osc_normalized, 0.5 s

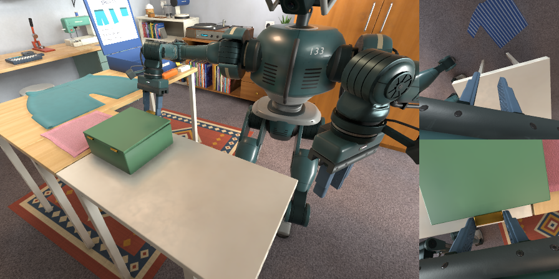R 282 -454 103, 24 -5 -97, -18 -98 0, 50. L 525 125 172, 0 0 -100, 77 -64 0, 33. Base. Camera 873 34 482, -75 -32 -58, -39 92 -1

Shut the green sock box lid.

[-0.002, 0.002, -0.058, 0.002, 0.009, -0.012, 0.25, 0.000, 0.000, 0.000, 0.000, 0.000, 0.000, 0.40, 0.000, 0.000, 0.000]
